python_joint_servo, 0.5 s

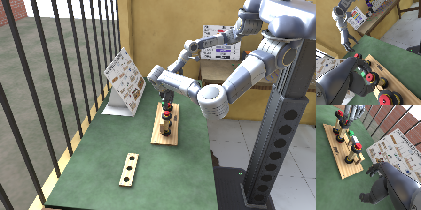R joints 83 61 -106 103 65 -46 -12, 442 -251 123, 0 0 -100, 82 58 0, 60, tips 15 9 124, 24 84 125, 6 84 126, -10 41 66, -21 39 59. L joints 33 65 -89 75 101 -69 -70, 466 48 150, -1 -1 -100, 25 97 -2, 35, tips 15 -22 124, 24 -72 125, 6 -72 125, -10 -40 59, -22 -40 53. Torso joints 680. Base. Camera 423 1048 776, 8 -84 -53, -99 -10 1
right.servo_j([1.448, 1.065, -1.853, 1.794, 1.140, -0.799, -0.216])
right.gripper.move(0.060)
right.move_thumb(0.015, 0.009, 0.124)
right.move_index(0.024, 0.084, 0.125)
right.move_middle(0.006, 0.084, 0.126)
right.move_ring(-0.010, 0.041, 0.066)
right.move_little(-0.021, 0.039, 0.059)
left.servo_j([0.570, 1.142, -1.545, 1.300, 1.769, -1.205, -1.222])
left.gripper.move(0.035)
left.move_thumb(0.015, -0.022, 0.124)
left.move_index(0.024, -0.072, 0.125)
left.move_middle(0.006, -0.072, 0.125)
left.move_ring(-0.010, -0.040, 0.059)
left.move_little(-0.022, -0.040, 0.053)
torso.move(0.680)
base.move(0.000, 0.000, 0.000)

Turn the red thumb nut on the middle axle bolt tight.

right.servo_j([1.446, 1.063, -1.855, 1.790, 1.138, -0.797, -0.217])
right.gripper.move(0.061)
right.move_thumb(0.016, 0.009, 0.124)
left.servo_j([0.791, 1.027, -1.672, 1.719, 1.013, -0.895, -0.004])
left.gripper.move(0.038)
left.move_thumb(0.015, -0.020, 0.124)
left.move_middle(0.006, -0.073, 0.125)
left.move_ring(-0.010, -0.041, 0.065)
left.move_little(-0.021, -0.039, 0.060)
torso.move(0.681)
